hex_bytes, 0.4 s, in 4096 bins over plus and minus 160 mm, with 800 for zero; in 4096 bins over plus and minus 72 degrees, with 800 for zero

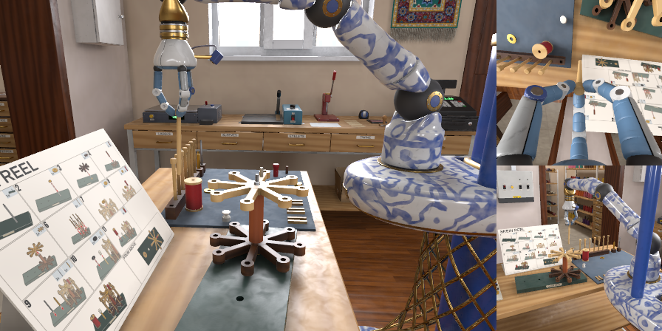R -159 99 778, -1 100 0, -47 -1 -88, 10, tips 0 -15 146, 13 7 146, -9 5 146. Base. Camera 405, 0 28 96, 100 0 0

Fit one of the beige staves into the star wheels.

B51A106448057FF808FFF800800800800800800800800800800800800
